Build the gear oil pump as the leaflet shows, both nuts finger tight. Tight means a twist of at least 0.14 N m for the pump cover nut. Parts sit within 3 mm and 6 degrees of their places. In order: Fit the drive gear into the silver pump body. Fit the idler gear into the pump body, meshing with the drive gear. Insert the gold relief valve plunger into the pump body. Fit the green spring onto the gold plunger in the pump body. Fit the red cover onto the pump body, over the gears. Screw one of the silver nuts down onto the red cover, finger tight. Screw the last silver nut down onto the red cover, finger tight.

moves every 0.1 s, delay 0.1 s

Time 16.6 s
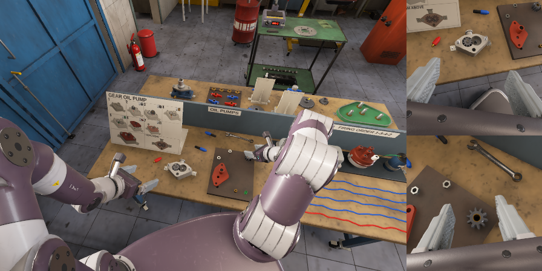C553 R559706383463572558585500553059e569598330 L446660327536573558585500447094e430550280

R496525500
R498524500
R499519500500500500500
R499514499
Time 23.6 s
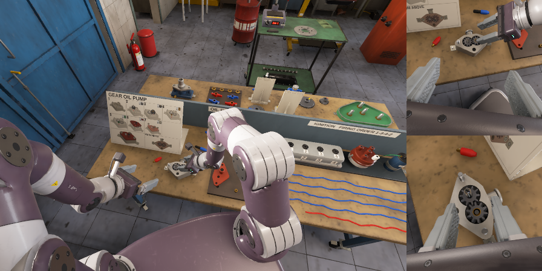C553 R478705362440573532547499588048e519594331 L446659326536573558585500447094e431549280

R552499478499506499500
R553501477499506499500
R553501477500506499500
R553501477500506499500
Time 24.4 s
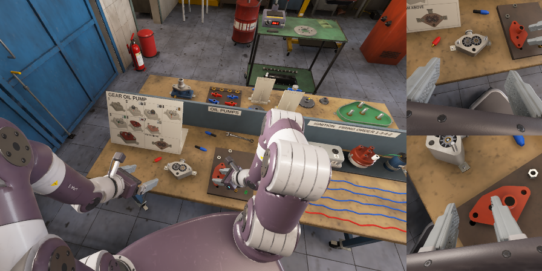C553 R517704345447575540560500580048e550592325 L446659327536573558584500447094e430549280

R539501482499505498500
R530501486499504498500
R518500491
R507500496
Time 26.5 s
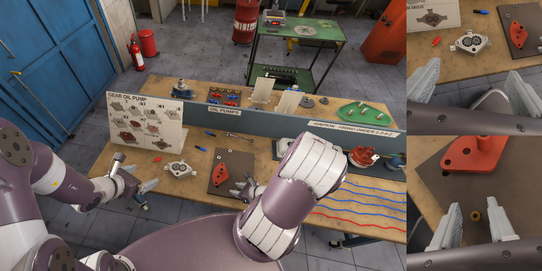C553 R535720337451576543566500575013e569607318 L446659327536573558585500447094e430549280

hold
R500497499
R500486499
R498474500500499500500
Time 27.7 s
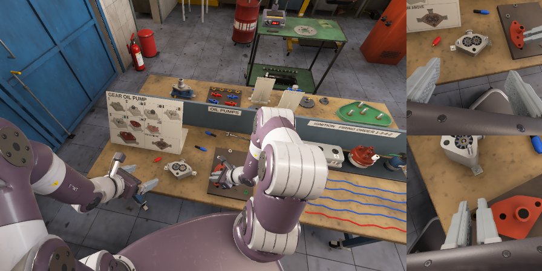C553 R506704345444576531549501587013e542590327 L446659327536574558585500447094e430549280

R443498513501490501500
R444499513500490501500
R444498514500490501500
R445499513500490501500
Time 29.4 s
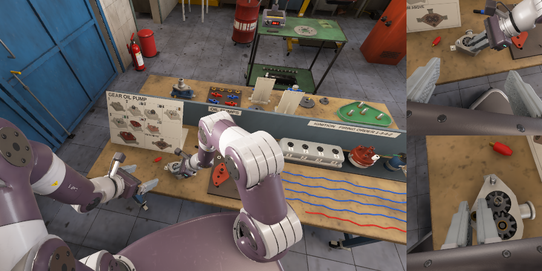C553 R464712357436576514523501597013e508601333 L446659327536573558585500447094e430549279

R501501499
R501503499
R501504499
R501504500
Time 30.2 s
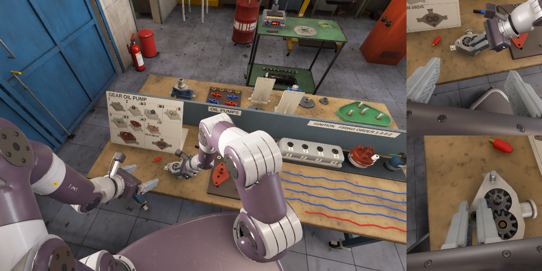C553 R464715357436575515523500597013e508604333 L446659327536573558585500447094e430549280

hold
R500503498499500499500
R500504498
R501504498499500499500
hold
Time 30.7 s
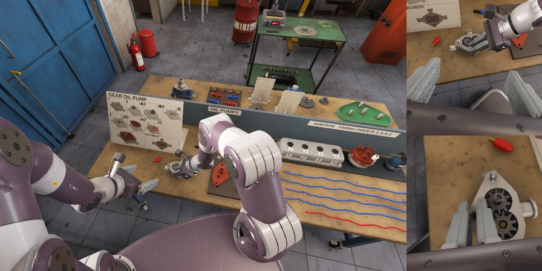C553 R464715357436576514523500597013e508604333 L446659327536573558585500447094e430549280

hold
R502502499
R501502500
R500502500
hold
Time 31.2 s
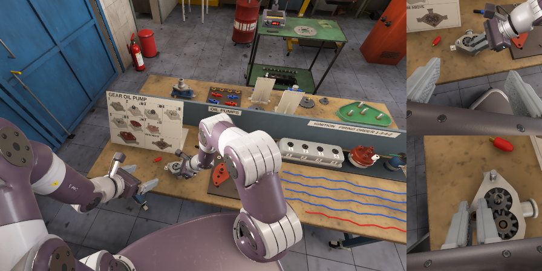C553 R464715357436576514523501597013e508604334 L446659327536573558585500447094e431549280

R499502499
hold
R500502499
hold
R501502499
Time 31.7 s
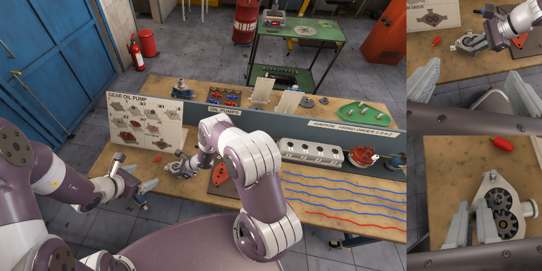C553 R464715357437576514523501597013e508604334 L446659327536573558585500447094e430549280

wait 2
R501499499
R501496498
R500493498
R500490498
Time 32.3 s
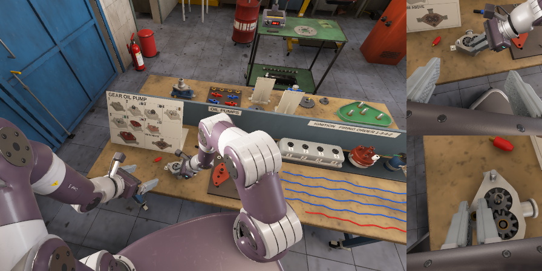C553 R464715356437576514523501597013e508604333 L446659327536573557585500447094e431549279

R501490499
hold
hold
hold
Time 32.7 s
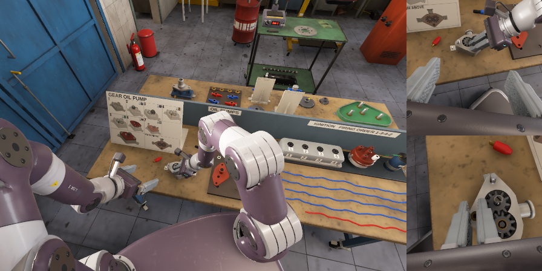C553 R464713357437576514523501597013e508601333 L446659327536573558585500447094e430549280

hold
hold
hold
hold
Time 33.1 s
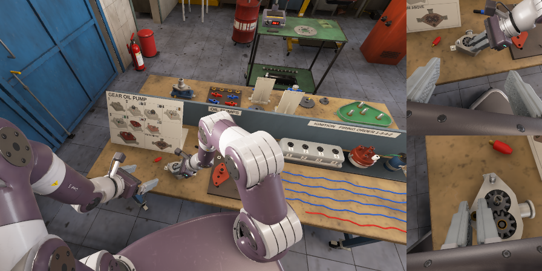C553 R464713356437576514523501597013e508601333 L446659326536573557585500447094e431549279

R500500499501500500500
R500502499
R500504499
R500505499
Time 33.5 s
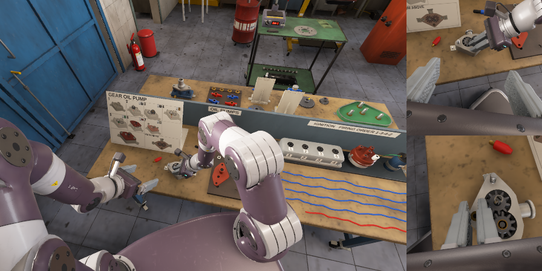C553 R464713357437576514523500597013e508602333 L446659327536573558585500447094e430549280

R500505500
R501504499
R501503499500500500500
hold
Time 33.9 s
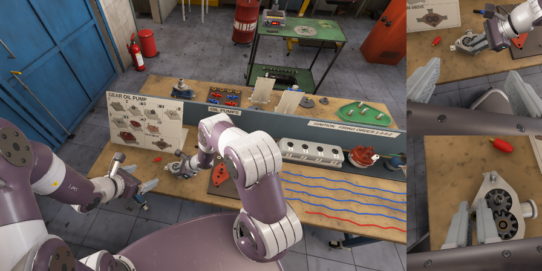C553 R464715357436576515523500597013e508604333 L446659327536573558585500447094e430549280

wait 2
R501503498
R501504498499500500500
R502504498
R502503499
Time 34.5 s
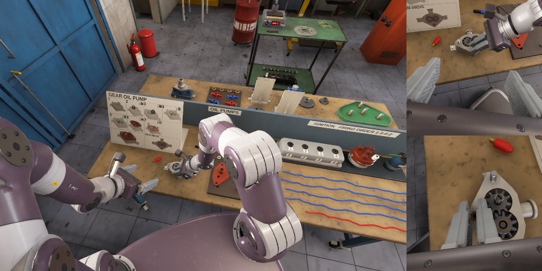C553 R464715357436575514522501597013e508604334 L446659327536573558585500447094e430549280

hold
R501503500
R500503500
hold
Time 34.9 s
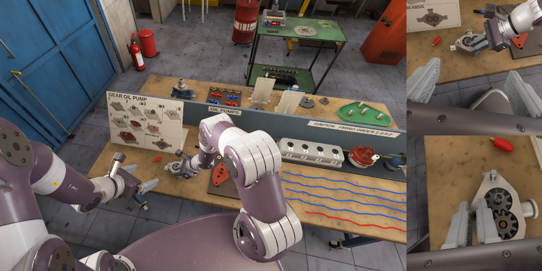C553 R464715357436576514522501597013e508604334 L446659327536573558585500447094e430549280

R499502499
hold
R500502499
R501503499
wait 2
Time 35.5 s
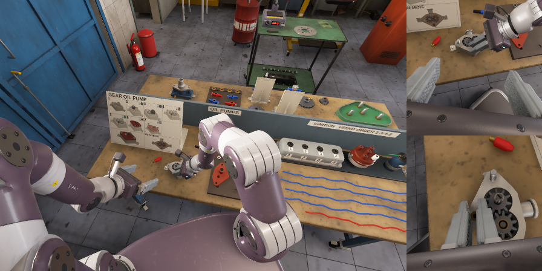C553 R464715357436576514522501597013e508604334 L446659327536573558585500447094e430549280

R500499500500500500500
hold
hold
hold
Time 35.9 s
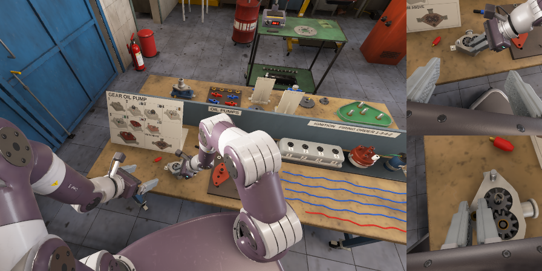C553 R464715357436576514522501597013e508604333 L446659327536573558585500447094e430549280

R500499500500500500517
hold
hold
R501494498
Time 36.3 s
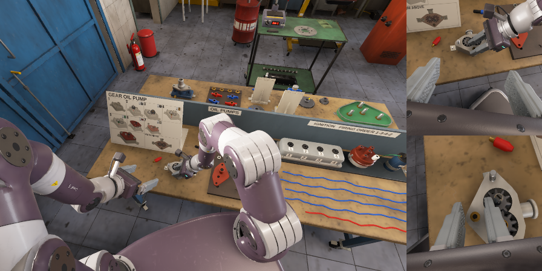C553 R464716357436576514522501597030e508604334 L446659327536573558585500447094e430549279

R501484498
R509477496501504499500
R522475493500508499500
R536481490500511500500
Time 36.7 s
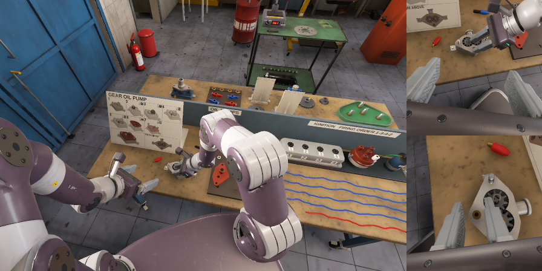C553 R466709356437576517526500597030e509599332 L446659326536573558585500447094e431549279

R546490489500512500500
R551498487500513500500
R552500486500513500500
R552501486500513499500
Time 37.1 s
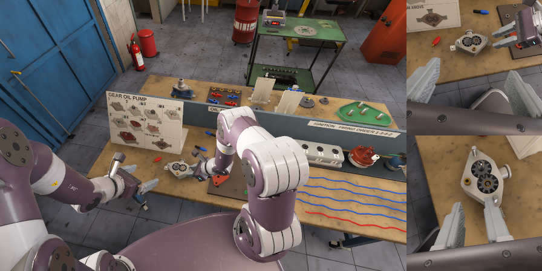C553 R485705351441576527542501591030e520592328 L446659327536573558585500447094e430549280

R552500487500513499500
R553500486500513499500
R553500486500513499500
R553501486500513499500
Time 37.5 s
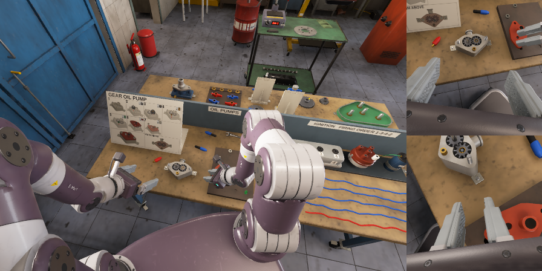C553 R506705346447576538558500581030e535591326 L446659327536573558585500447094e430549280

R553500486500513499500
R553500485500513499500
R552500485500513499500
R550500486500512499500
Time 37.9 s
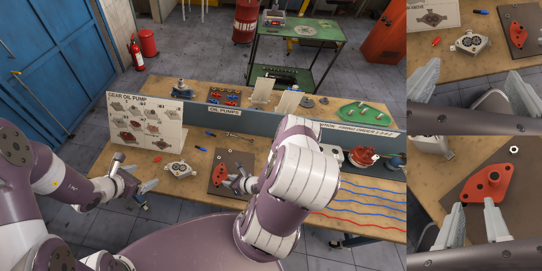C553 R527705340455576547572500569030e555592320 L446659327536573558584500447094e430549280

R545500488500511499500
R538500489499509499500
R529500491499507499500
R519500494500505499500
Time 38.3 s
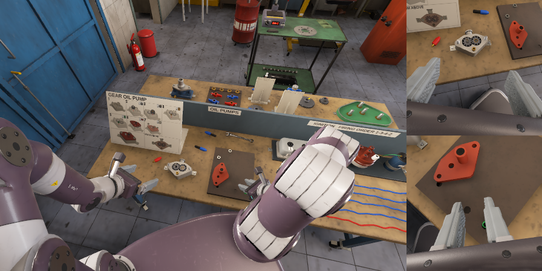C553 R545704336463576553582500557030e572591308 L446659327536573558585500447094e430549280

hold
R502500499
hold
hold
hold
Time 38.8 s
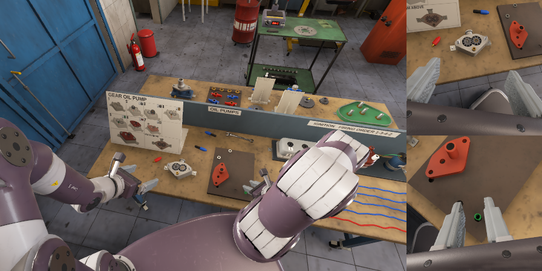C553 R548705335465576554583499556030e574592307 L446659327536573558585500447094e430549280

hold
R499499500
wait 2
R498500500500500500496
R488499503500497501500
R475499506500493501500
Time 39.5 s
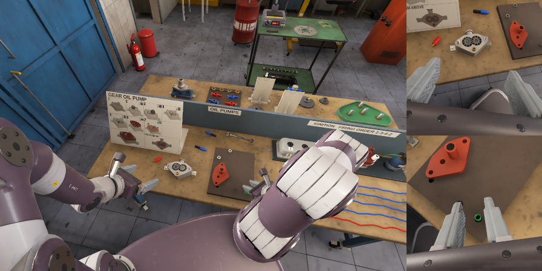C553 R547705335464576554583499556026e572592308 L446659327536573558585500447094e430549280

R461498509501489500500
R452498512501486500500
R448497513501485501500
R446497513501485502500
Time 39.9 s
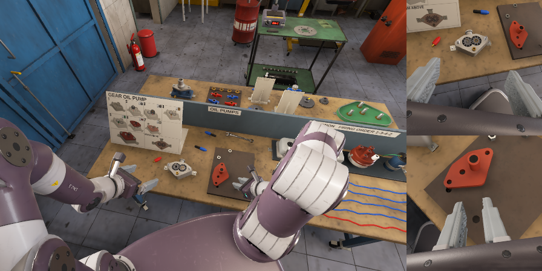C553 R531704340456576547572499569026e558591318 L446659327536573558585501447094e430549280

R445497512501485502500
R446497511501484502500
R446497512501484502500
R446497512500484502500
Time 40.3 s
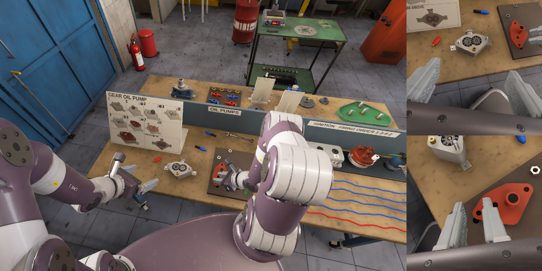C553 R512704345446575539558500581026e544591324 L446659327536573558585500447094e430549280

R446497512500484501500
R447497512501484501500
R448497512501485502500
R449497511500485502500
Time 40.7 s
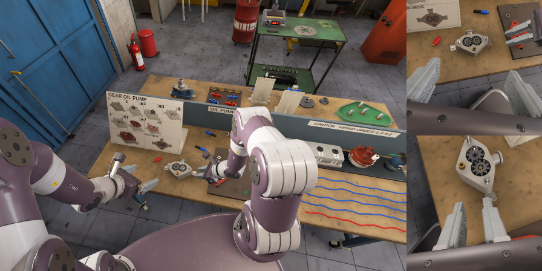C553 R490703350438575526538500592026e527591329 L446659327536573558585500447094e430549280

R453497510500486502500
R459498509501487501500
R468498508501490501500
R476498506500493501500
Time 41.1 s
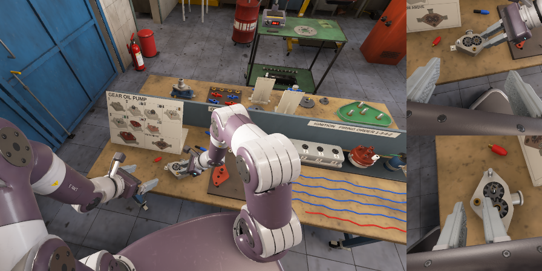C553 R470703355433573513519500598026e515593331 L446659327536573558585500447094e431549279

R487498503500496501500
hold
R500499500
hold
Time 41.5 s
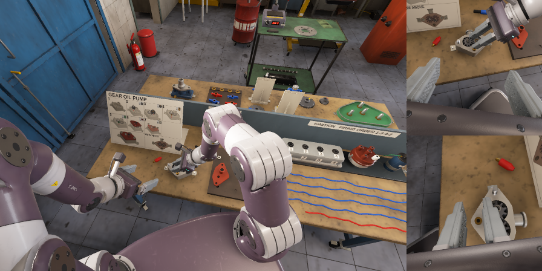C553 R464703357432573508512500599026e511594333 L446659326536573558585500447094e431549279

R500501499
R501509498501500498500
R501518498502500496500
R501522499503500496500
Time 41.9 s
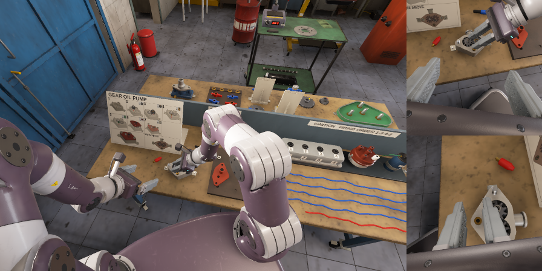C553 R464704357433573509512500599026e511596333 L446659327536573558585500447094e430549280

R501522499
R501518499501500499500
R501513499
R501506500
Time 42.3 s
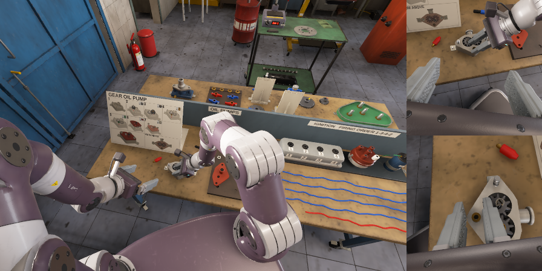C553 R464714356435576510512497599026e509603333 L446659327536573558585500447094e431549279

hold
hold
R500499499
hold
hold
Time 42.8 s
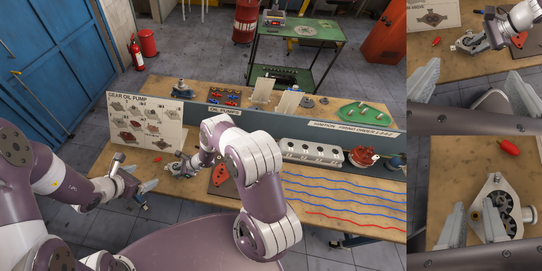C553 R464715356435576510512497599026e509605333 L446659327536573558585500447094e430549280

R501499500498500500482
R501499500496500499500
hold
hold
R500499499500496500500
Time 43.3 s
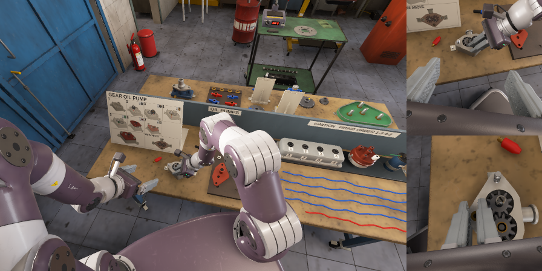C553 R464715356436577507512500599013e509604335 L446659327536573558585500447094e431549280

R500498499500492500500
R500498499500491501500
R500497499501491501500
R500497499501494500500
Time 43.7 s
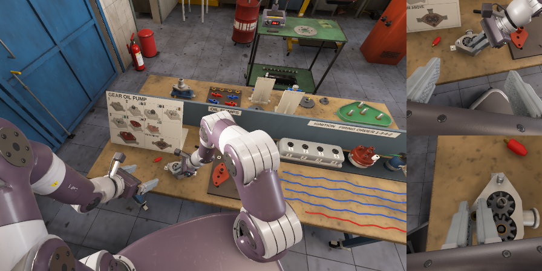C553 R464715356436576501503501600013e509605336 L446659326536573558585500447094e430549279

hold
hold
R501497499500495501500
R501497499500489501500
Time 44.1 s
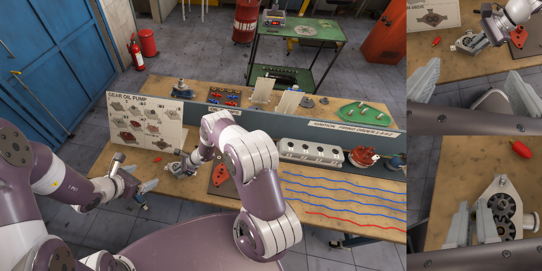C553 R464715356436577498498501600013e510605337 L446659326536573558585500447094e431549279

R501498499500487500500
R501498499501488500500
R501499499
R501500499
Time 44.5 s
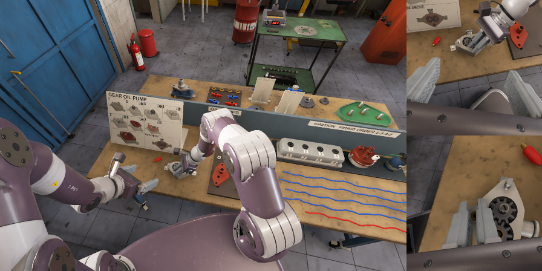C553 R464715355437576486480501598013e510606340 L446659326536573558585500447094e431549279

hold
R501501499
hold
hold
R501500500500499500510
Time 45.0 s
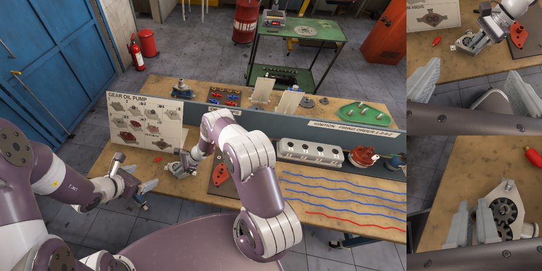C553 R464715356436576486480501598013e510606341 L446659327536573558585500447094e431549280

R501499500500499500509
R500496499
R500493498
R500492498
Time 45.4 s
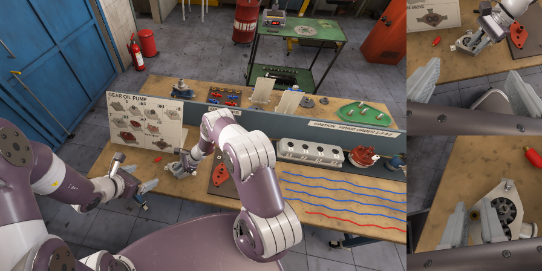C553 R464714356437576486479501598022e510606340 L446659326536573557585500447094e430549279

R500493499
hold
hold
hold
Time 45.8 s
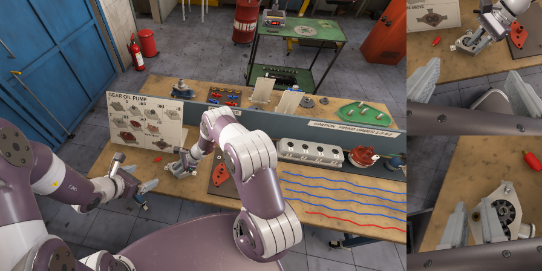C553 R464712356437576486479501598022e510604340 L446659327536573558585500447094e430549280

R501499499500500500478
hold
hold
hold
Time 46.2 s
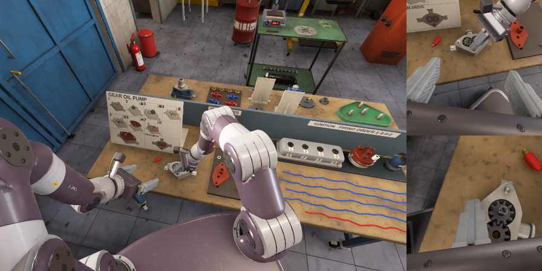C553 R464712355437576486479501598000e510603340 L446659326536573558585500447094e430549279

R500500499
R500502499
R500504499
R501505499
R501505499
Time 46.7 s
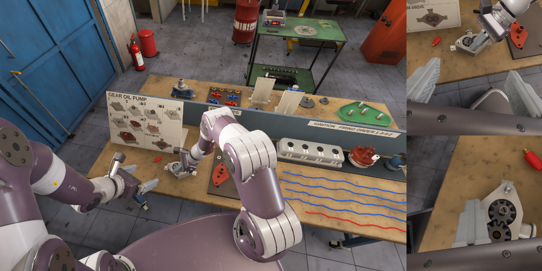C553 R464713355437576486479501598000e510605340 L446659326536573558585500447094e430549279

R501506499
R501507499
R501508500
R500507499
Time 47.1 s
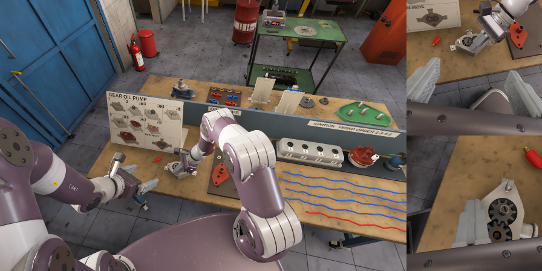C553 R464715356436576486479501598000e510607341 L446659327536573558585500447094e430549280

hold
R501503499
hold
hold
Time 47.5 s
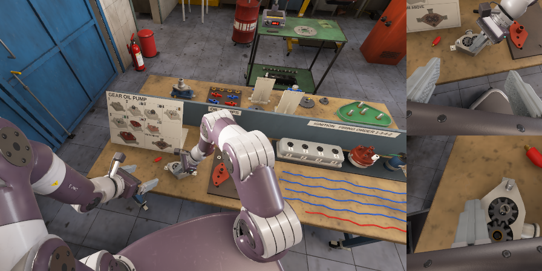C553 R464716356436576486479501598000e510607341 L446659327536573558585500447094e430549280

R500490499500501499530
R503478499500503499500
R514472497501509500500
R529475491501515500500
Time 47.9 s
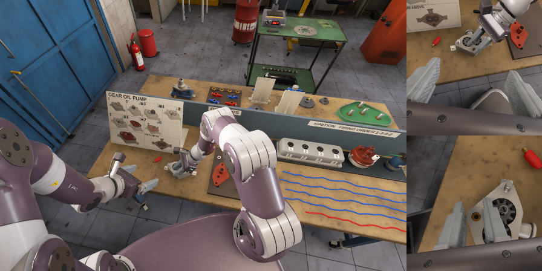C553 R464712355437576487481501598030e510603340 L446659327536573557585500447094e431549279

R542485488500518500500
R548494487500519500500
R550499488500520500500
R550500488500520500500
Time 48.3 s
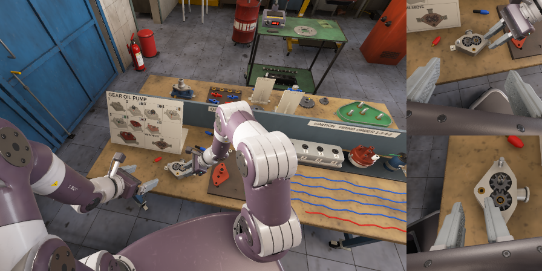C553 R479705352435576503505500600030e521593335 L446659327536573558585500447094e430549280

R550500487500519500500
R550500487500519500500
R551500486500520499500e539498488
R552500486500520499500e540499487
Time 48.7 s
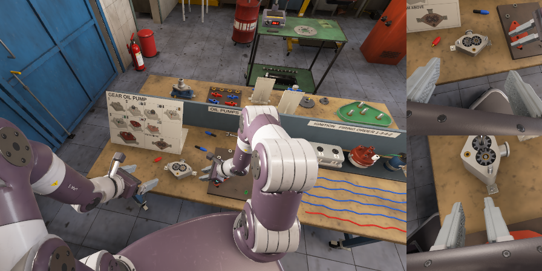C553 R502705346439576523535500594030e540592328 L446659327536573558585500447094e430549280

R551500487500520499500e542500483
R551500488500520499500e542501480 Le500500499
R551500486500520499500
R551500486500520499500
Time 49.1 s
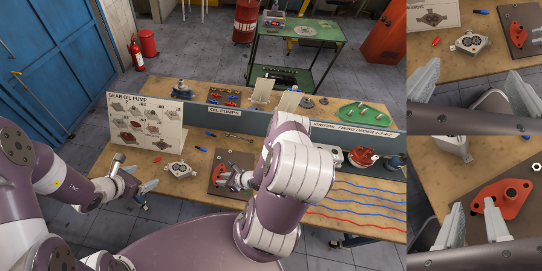C553 R523706341448576539560500580030e557592320 L446660327536573557585500447094e430550280

R549500487500519499500
R546500488500518499500
R538500490500514499500
R529500492500511499500
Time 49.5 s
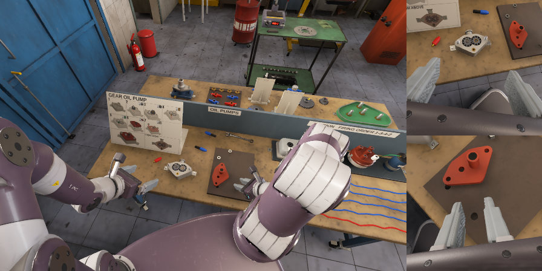C553 R540705337459576551577499564030e569593312 L446660327536573558585500447094e430550280

R516500495
R505499497499503500500
R500499499
R500499500500500500500
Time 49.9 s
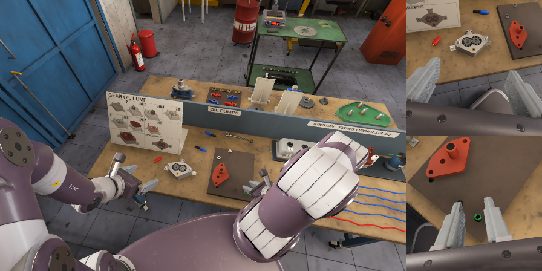C553 R548705335465576554583500555030e574592307 L446660327536573558585500447094e430550280

hold
hold
R498510501
R496521502
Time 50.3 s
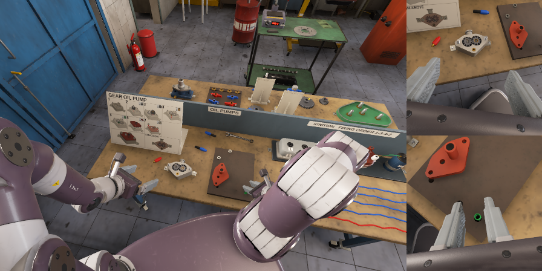C553 R548706335465576554583499555030e574594307 L446660327536573558585500447094e430550280

R497526502
R499525501
R500521499
R500515499
